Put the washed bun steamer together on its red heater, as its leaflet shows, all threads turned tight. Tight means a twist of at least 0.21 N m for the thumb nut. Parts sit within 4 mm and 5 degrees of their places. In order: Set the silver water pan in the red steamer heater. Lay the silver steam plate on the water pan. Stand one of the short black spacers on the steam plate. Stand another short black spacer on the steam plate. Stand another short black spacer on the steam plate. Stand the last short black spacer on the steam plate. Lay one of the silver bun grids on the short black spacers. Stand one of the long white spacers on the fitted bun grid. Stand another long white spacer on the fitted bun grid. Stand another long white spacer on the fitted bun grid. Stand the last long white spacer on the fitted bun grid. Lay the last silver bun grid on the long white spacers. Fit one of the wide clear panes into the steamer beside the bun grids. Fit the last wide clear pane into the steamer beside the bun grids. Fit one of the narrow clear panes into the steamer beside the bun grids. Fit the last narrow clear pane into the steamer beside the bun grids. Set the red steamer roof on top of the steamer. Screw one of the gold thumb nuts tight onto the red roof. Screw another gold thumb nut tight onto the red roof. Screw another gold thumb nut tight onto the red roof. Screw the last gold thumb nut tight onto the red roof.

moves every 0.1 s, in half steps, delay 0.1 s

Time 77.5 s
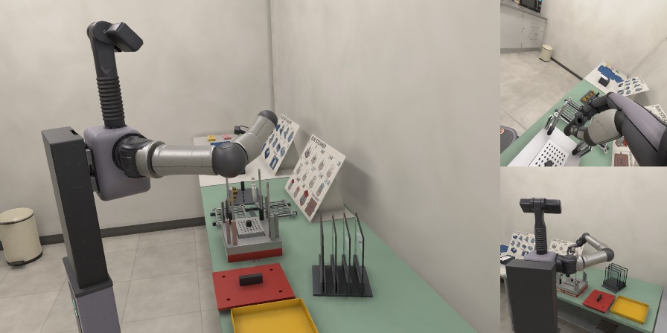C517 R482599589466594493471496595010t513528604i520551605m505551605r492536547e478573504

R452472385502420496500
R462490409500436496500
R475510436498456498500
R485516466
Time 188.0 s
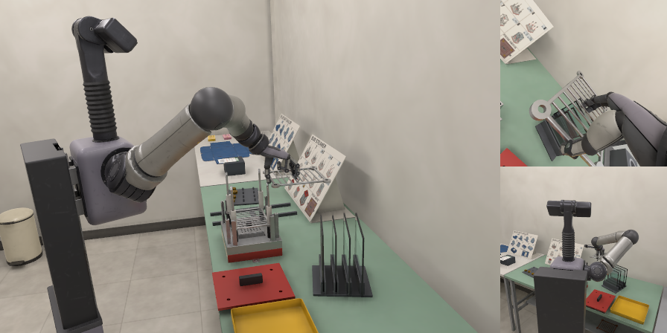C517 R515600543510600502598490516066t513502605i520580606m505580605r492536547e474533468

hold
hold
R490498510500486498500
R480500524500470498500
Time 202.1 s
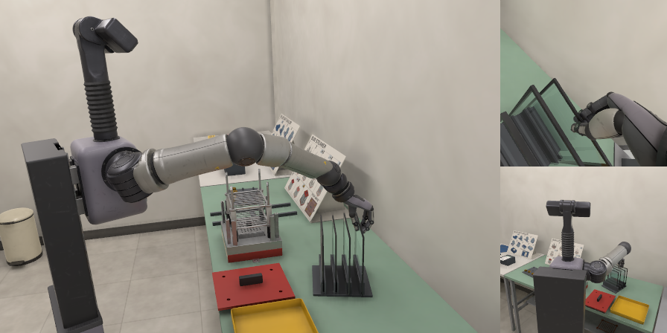C517 R569633523499600500600501505000t513534605i518546606m504545605r489543603e489558482

R496354502t505538473r502492496e480448474
R494346502500498498500i498474485e480450478
R494348502r501495497e480452486
R494352502i499472484r500497498e480456494
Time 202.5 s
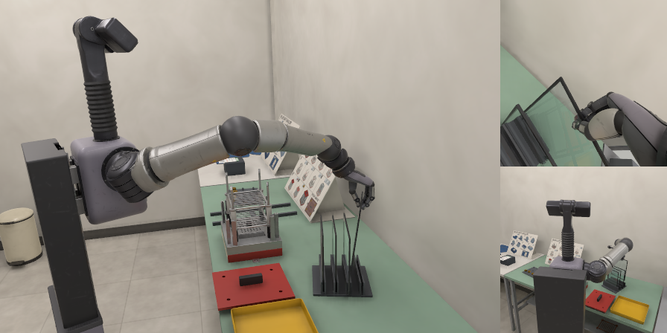C517 R569610524500600500600500506000t515536603i517548606m502543604r490539601e485548478

R486356512500496500500e480456502
R472366528500494500500e480456508
R453388553500492500500
R433420577500490498500
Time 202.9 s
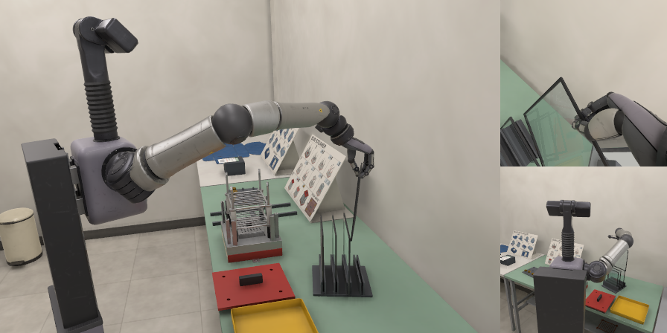C517 R567588526500600500600500508000t515536603i517548606m502543604r489539601e482541479

R418452595500490498500
R410476604500488498500
R406492606500488498500t503536474i499472483m502489494r501498499e480468526
R404498608500488498500e483472532
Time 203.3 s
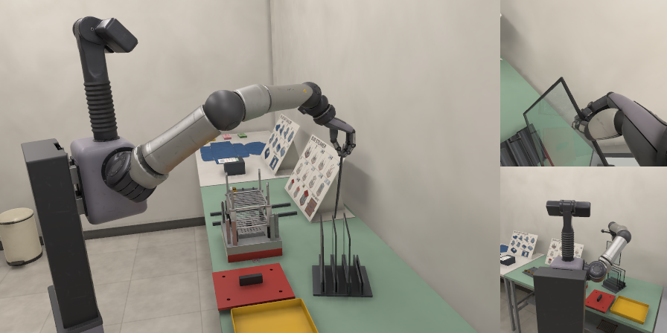C517 R555581541501600500599499514000t515536603i517548606m502543604r489539601e478534482

R404500608500488498500e485476538
R404502608500488498500
R404502610500488498500
R404502610500488498500t502536474
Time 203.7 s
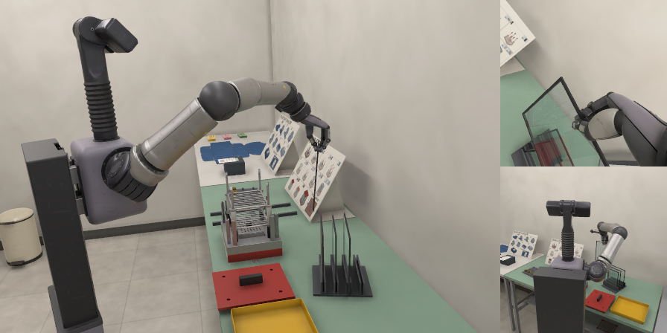C517 R540581558502600500598498520000t515536603i517548606m502543605r490539601e475530489

R404500610500490498500e479484564
R404500610500488500500
R404502610502488500500
R406502610502488500500
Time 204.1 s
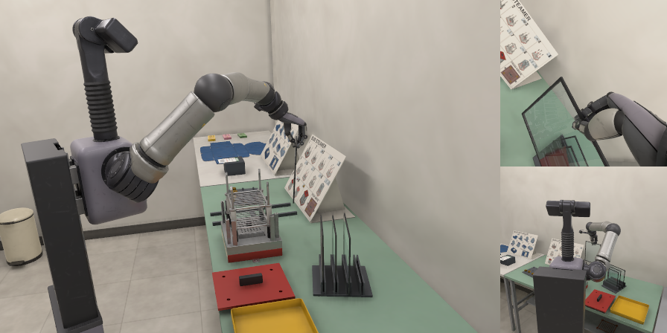C517 R525582575503600500596497526000t514536603i517548606m502543605r490539601e472528500

R408506604502488498500e473498574
R414514595500490498500e475504572
R431528577500492498500t501536475i498471483
R455544549
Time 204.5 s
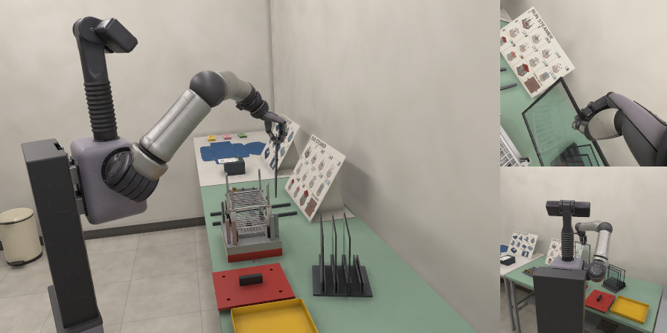C517 R511583591504600501595496532000t514536603i517548606m502543605r490539601e467528512

R476544524
hold
hold
hold
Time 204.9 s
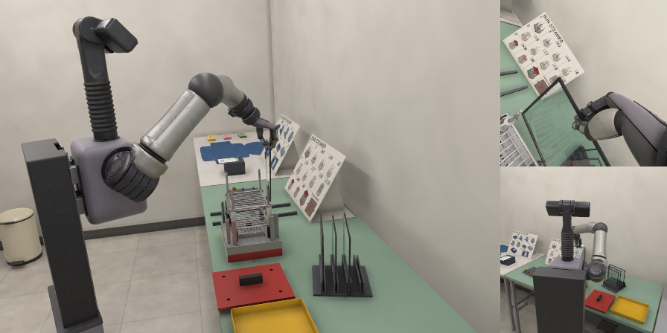C517 R507590596504600501594495533000t514536604i518547606m502543605r490540602e467529515

hold
hold
R498498500
hold
hold
R498498498
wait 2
Rt500536475m502488493r501497499
hold
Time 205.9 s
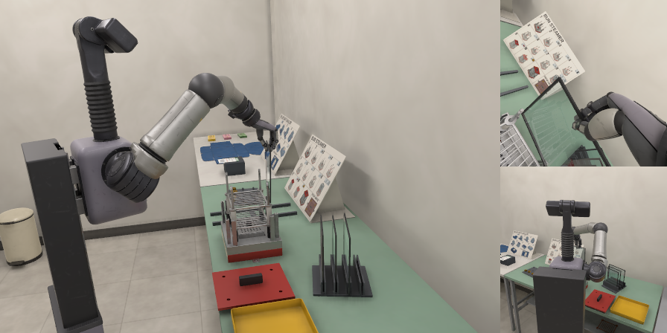C517 R507590596504600501594496534000t514536604i518547606m502543605r490540602e467529515

hold
R498498500502494500500
R498500500504490498500
R498500500504486498500
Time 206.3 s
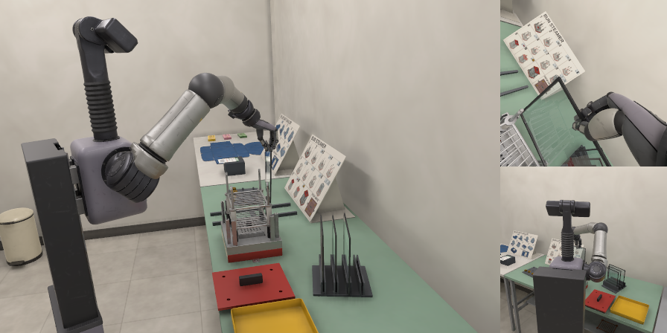C517 R507590596504600502594495535000t513536604i518547606m503544605r490541602e467529514

R500498498504486496500
R500498498504486496500
R500496498504488496500
R498496500504490498500
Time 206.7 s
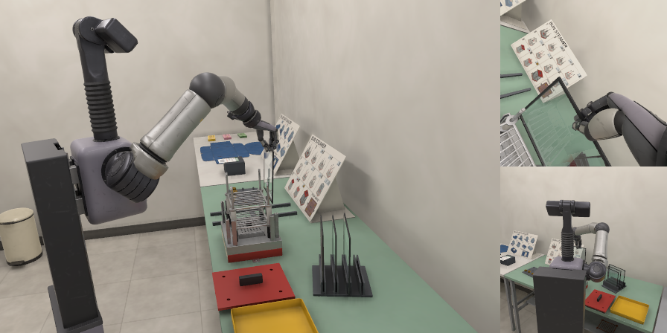C517 R508590595506600504591493541000t513536604i518547606m503544605r490541602e468529512

hold
hold
hold
R498496500
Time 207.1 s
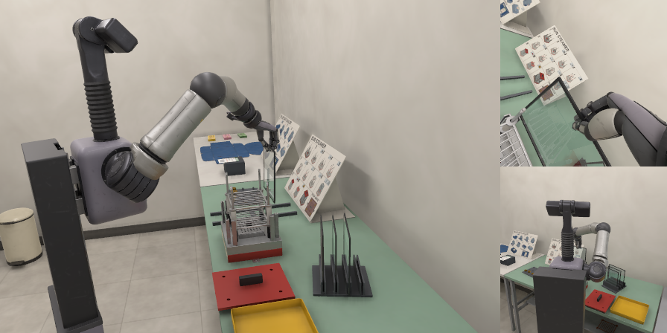C517 R508590596506600506589492545000t513536604i518547606m503544605r490541602e469528511

hold
Rt499536476i497471482r501495498
hold
R498498500
R498504500498504496500
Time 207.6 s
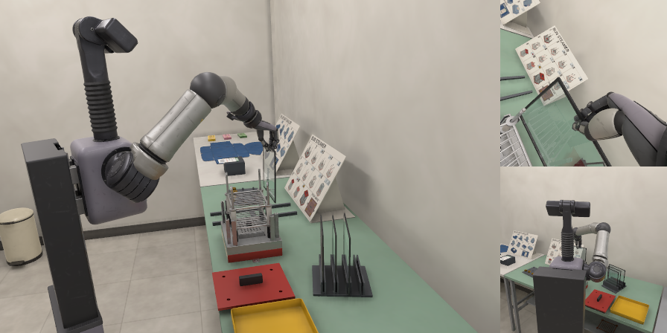C517 R508590596506600506589492545000t513535604i518547605m503543605r490541602e469528510

R498512500498506494500
R496522500498506494500e498504512
R496532500
R498536500
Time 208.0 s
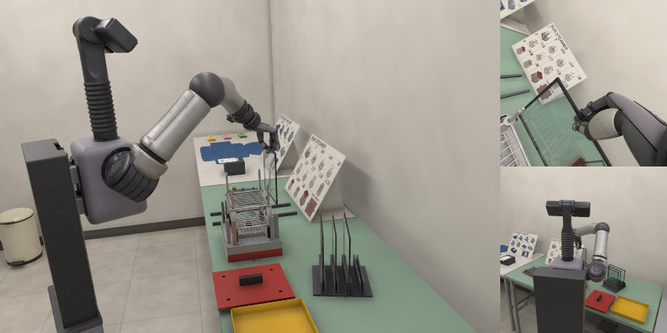C517 R508593596509599505590490542000t513535604i518546605m503543605r490541603e468529512

R498536498
R498524500
hold
hold
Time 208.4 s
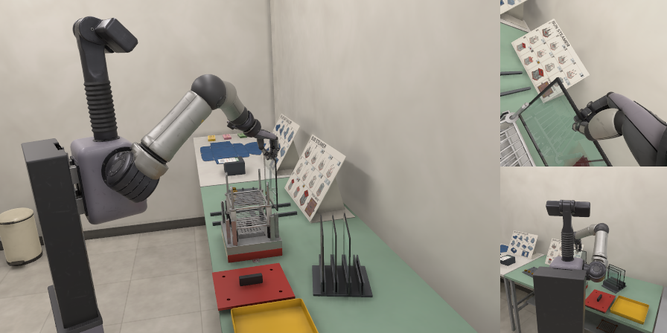C517 R508598596509599505590490542000t513535604i518546605m503543605r490541603e469530514

hold
hold
R496498500500504500500
R492498500500508500500
hold
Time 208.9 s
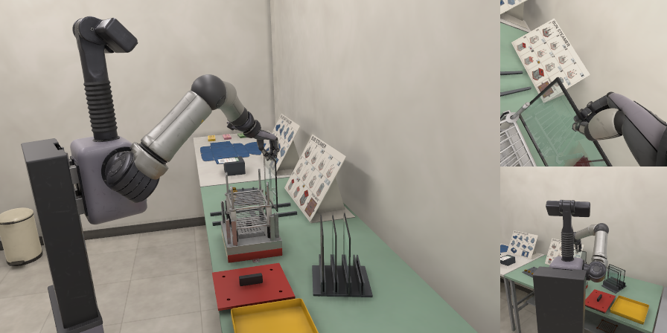C517 R508598596509599505591490541000t513535604i518546605m503543605r490541603e468530514

hold
hold
hold
hold
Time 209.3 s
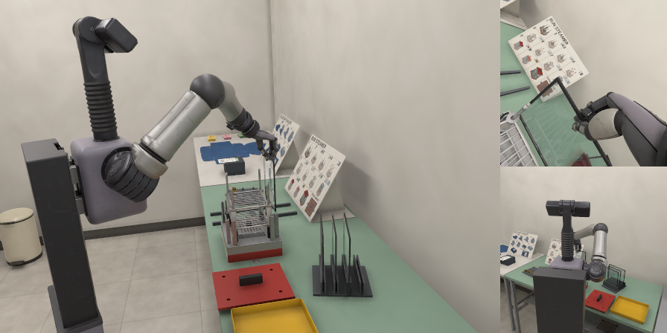C517 R507598596509599504592490539000t513535604i518546605m503543605r490541603e468530515

hold
R498504500
R498510500
R498516498
R498516498
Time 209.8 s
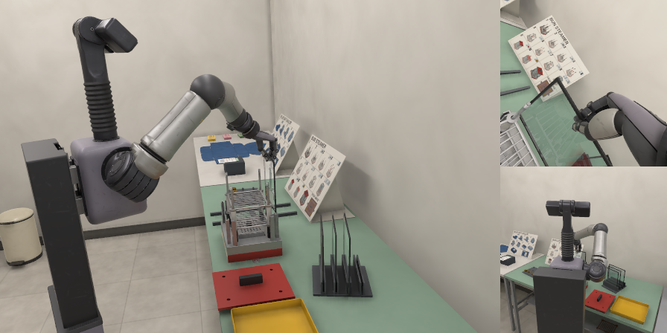C517 R507600596509599504592490539000t513535604i518546605m503543605r490541603e468530515

R498512500
Rt501536476m501489494r501494497
hold
Rm500491495
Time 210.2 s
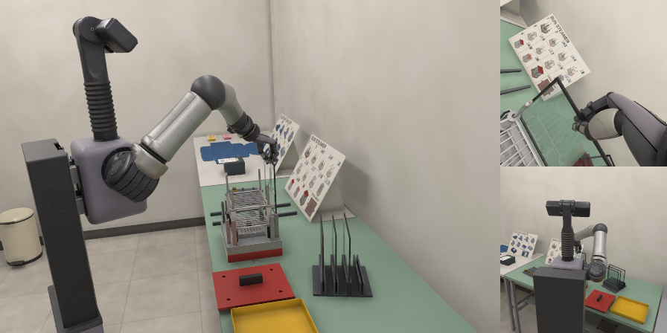C517 R507601595509599504592490539000t513535604i518546605m507544605r490541602e468530516

Rt500537475m497495498
hold
Rm500491495
Rt500536476m500489494
R496500500
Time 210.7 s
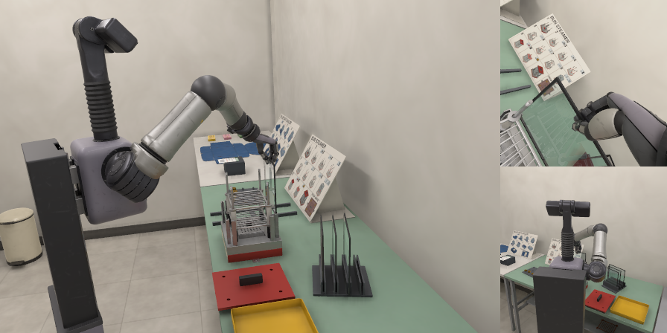C517 R507602596509599504592490539000t513535604i518546605m504544606r490541602e468531516

R496508498
R498520498m503487492
R498534498498502500500
R498548498e508520516
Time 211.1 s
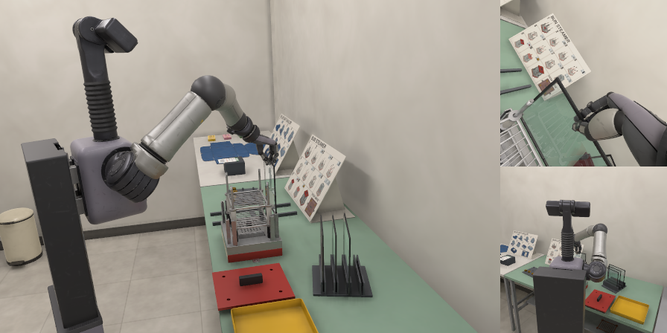C517 R507603595509599504592490539000t513535604i518546605m503543605r490541602e468531516

R498562500m500491495
R498570500
R498566500
R498556500m502488493
